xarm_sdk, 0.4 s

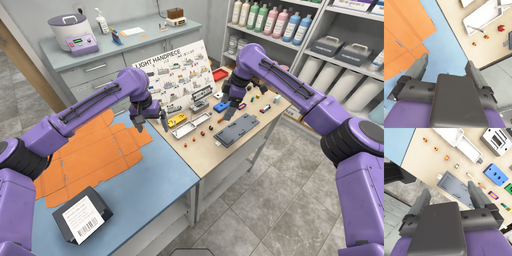R 629 -135 180, 1 21 -98, 100 -5 0, 94. L 557 151 141, -1 -10 -99, -6 -99 10, 94. Base. Head 0 49. Camera 130 0 629, 66 0 -75, 0 -100 0
right.set_servo_cartesian([628.6, -134.8, 179.7, -179.8, -12.0, 87.1])
right.set_gripper_position(850)
left.set_servo_cartesian([557.2, 151.0, 140.8, 174.1, 0.2, -3.4])
left.set_gripper_position(850)
base.move(0.0, 0.0, 0.0)
head.move(0.1, 48.7)

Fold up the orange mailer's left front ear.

right.set_servo_cartesian([627.8, -133.8, 180.5, -179.8, -11.9, 87.2])
left.set_servo_cartesian([556.1, 152.3, 140.9, 173.6, 0.1, -2.9])
base.move(0.0, 0.0, 12.3)
